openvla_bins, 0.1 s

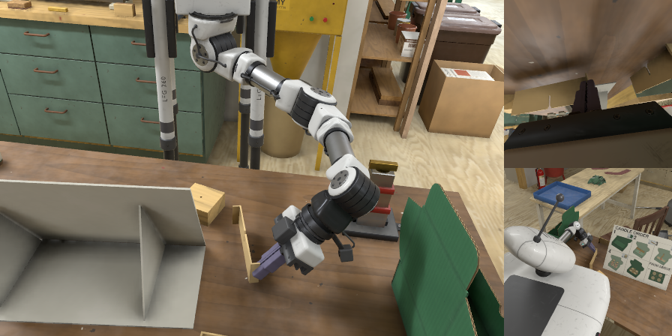R 15 186 731, -68 66 33, 14 56 -82, 2. Base. Camera 609, 5 -83 -56

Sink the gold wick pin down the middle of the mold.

128 130 130 128 128 128 0 128 128 128
